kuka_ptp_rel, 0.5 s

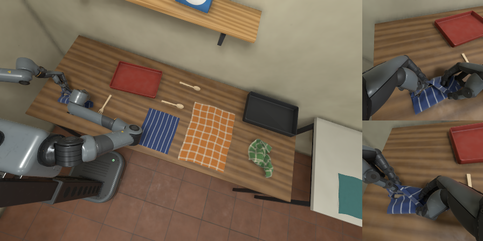R joints 34 43 -69 127 30 -68 120, 410 59 54, -25 65 -72, 84 -22 -50, 25, tips 17 26 124, 25 67 125, 6 67 125, -13 40 67. L joints 61 83 -85 131 72 -40 79, 455 132 89, -39 -46 -80, -90 4 43, 0, tips 16 -38 125, 24 -51 125, 6 -48 125, -14 -43 56. Torso joints 707. Base. Camera 50 -585 1146, 35 -2 -94, 24 -96 11

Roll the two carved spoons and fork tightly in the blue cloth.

R: PTP_REL {A1 0.03, A2 -0.25, A3 -0.10, A4 -0.32, A5 -0.09, A6 0.07, A7 -0.01}
R: GRIP(11.7)
R: SET_thumb({thumb_x -0.1, thumb_y 6.6, thumb_z -0.1})
R: SET_index({index_x -0.2, index_y -7.3, index_z 0.4})
R: SET_middle({middle_x 0.0, middle_y -8.1, middle_z 0.5})
